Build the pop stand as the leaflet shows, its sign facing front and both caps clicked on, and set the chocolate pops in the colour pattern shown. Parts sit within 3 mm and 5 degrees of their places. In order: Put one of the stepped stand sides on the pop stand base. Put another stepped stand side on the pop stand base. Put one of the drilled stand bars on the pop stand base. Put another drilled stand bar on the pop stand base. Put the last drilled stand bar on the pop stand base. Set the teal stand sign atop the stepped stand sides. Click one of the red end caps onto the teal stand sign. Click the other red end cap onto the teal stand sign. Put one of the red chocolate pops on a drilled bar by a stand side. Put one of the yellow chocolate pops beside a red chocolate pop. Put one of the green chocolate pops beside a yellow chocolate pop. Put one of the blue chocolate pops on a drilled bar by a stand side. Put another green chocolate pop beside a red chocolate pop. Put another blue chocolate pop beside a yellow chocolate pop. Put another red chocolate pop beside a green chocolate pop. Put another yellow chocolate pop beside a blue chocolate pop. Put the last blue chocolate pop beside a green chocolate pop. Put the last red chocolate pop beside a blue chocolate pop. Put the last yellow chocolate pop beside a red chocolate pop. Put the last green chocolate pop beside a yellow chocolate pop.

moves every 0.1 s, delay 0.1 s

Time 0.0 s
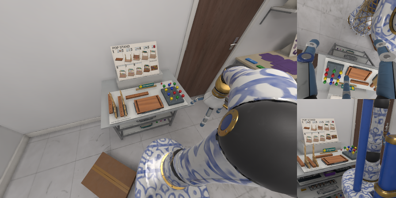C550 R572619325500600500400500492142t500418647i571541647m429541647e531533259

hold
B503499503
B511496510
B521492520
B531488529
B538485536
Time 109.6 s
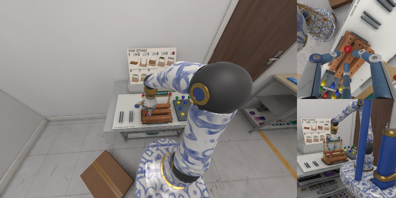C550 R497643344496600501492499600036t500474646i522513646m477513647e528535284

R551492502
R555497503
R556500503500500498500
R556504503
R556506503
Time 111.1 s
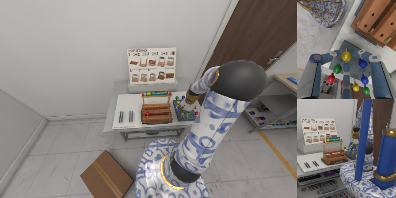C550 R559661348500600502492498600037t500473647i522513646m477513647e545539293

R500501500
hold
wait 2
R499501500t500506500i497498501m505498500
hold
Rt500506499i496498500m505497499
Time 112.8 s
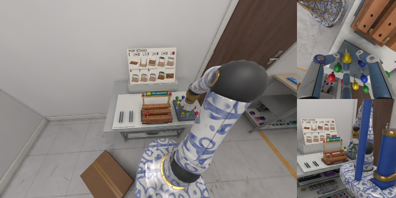C550 R559658348500600502492498600023t500482646i517510646m483509646e544538291

R478468499
R465474498
R456482498500500500500
R450490497
R448495497
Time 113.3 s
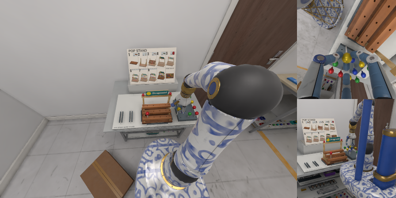C550 R546644347501600503492497600023t500482646i517510646m483509646e536534280

R448498497
R448501498500500500500
R449504498
R453506498
R460508498
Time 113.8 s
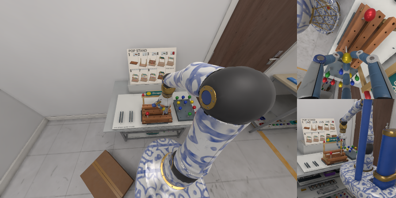C550 R519643346502600503492497600023t500482646i517510646m483509646e531534279

R469508498
R481508499
R492507500
R498505500
hold
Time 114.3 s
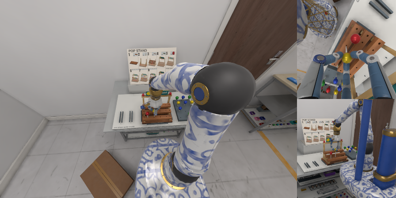C550 R505647345501600503492497600023t500482646i517510646m483509646e529535284

hold
R500500500
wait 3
R501501500
R503502501500500502500
R503503501
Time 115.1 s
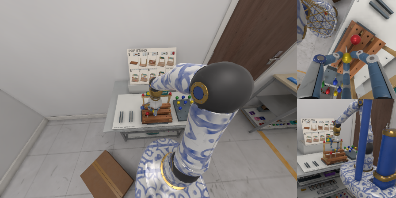C550 R505648345501600503492497600023t500482646i517510646m483509646e529535284

R502503501
Ri488492494m513494494
R500502500
R500502500
R500502500
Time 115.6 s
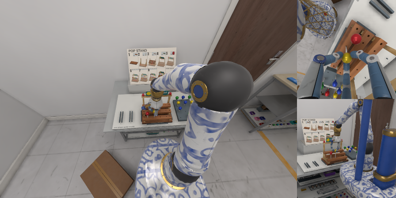C550 R506650345499600503492497600023t500482646i518510646m484510646e529535285

R500501500
R500501500
R500501500
R500501500
R500502499
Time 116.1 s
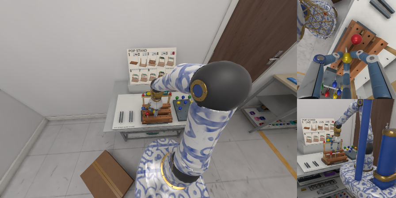C550 R506650345499600503492497600023t500482646i518510646m484510646e529536285

R499504499
R499505499
R499505499500500501500
R500505499
R500505499
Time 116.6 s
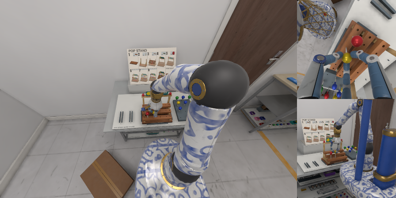C550 R505653345498600503492497600023t500482646i518510646m484510646e529536287

R500504500
hold
R500499500
hold
R500500500
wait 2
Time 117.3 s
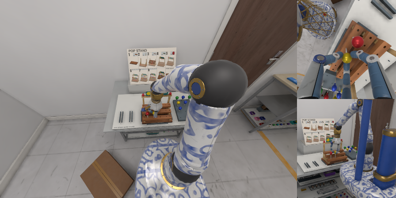C550 R505654345498600503492497600023t500482646i518510646m484510646e529536287

hold
Rt500506497i491495496m508495496
Rt500501499i498499499m502499499
Rt500499500i501500500m499500500
Rt500499500i501501500m499501500
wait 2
Rt500499500i501500500
Rt500495500i504502500m496502500
Rt500495500
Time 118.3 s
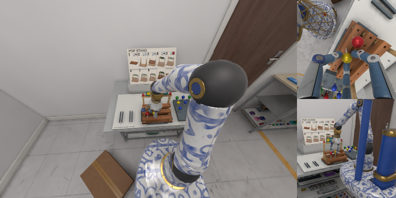C550 R505654345498600503492497600028t500479646i520511647m482511646e529536287

R500499500t500496500
Ri501501500
R500496500t500499500m499501500
R500491500
R501483499
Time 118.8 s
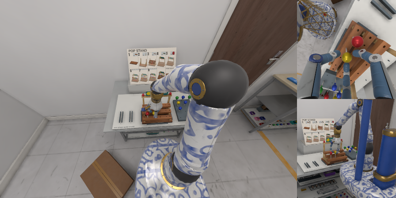C550 R505653345498600503492497600036t500474646i523513647m478513646e529536287

R503476499
R514476500
R528480502
R542487503
R551492503
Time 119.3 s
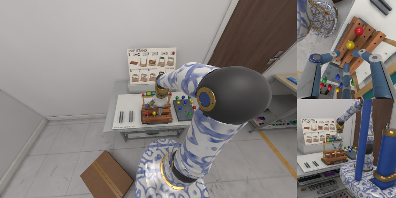C550 R513642345498600503492497600037t500474646i523513647m478513646e530534278

R557496502500501499500
R557499502
R557503503
R557506504
R557509503500500498500
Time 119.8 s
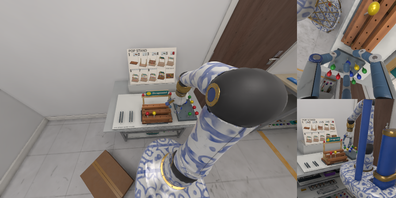C550 R542641347498600503492497600037t500474646i523513647m478513646e534534277

R556513503
R553519503
R550524504
R537530503
R521534502500500498500
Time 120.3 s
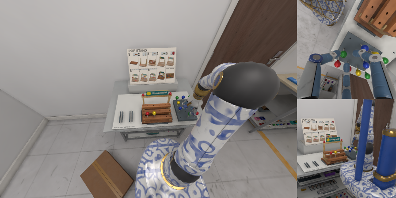C550 R569650349499600503492497600037t500474646i523513647m478513646e543537287

R509530501
R502520501
R500510500
R499504500
hold
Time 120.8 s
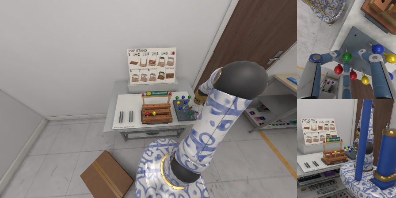C550 R573661349500600503492497600037t500474646i523513647m478513646e549541296

hold
R500500500
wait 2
R500501501i499500500
R500501502t500504500i496498500m503498500
hold
